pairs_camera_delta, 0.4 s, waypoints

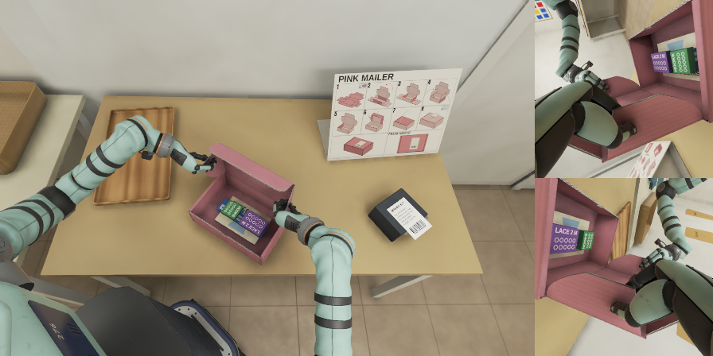R 54 71 767, 11 -41 90, -99 -15 5, 0, tips 13 35 102, 16 45 104, 4 44 103. L -157 -48 825, 65 -11 75, -57 -73 38, 0, tips 13 -35 102, 15 -45 104, 3 -44 103. Base. Camera 897, 4 -49 -87

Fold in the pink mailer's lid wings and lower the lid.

R: position x=-26 y=+17 z=+7 rotation rx=+1.6 ry=+4.6 rz=+7.5 thumb thumb_x=+3 thumb_y=+21 thumb_z=-11 index index_x=+0 index_y=-17 index_z=-9 middle middle_x=+0 middle_y=-3 middle_z=-2 | L: position x=+0 y=+32 z=+0 rotation rx=+1.3 ry=-2.8 rz=-8.9 thumb thumb_x=+4 thumb_y=-21 thumb_z=-11 index index_x=+1 index_y=+16 index_z=-8 middle middle_x=+0 middle_y=+4 middle_z=-2 | base forward=+0 left=+0 turn_left=+0.0
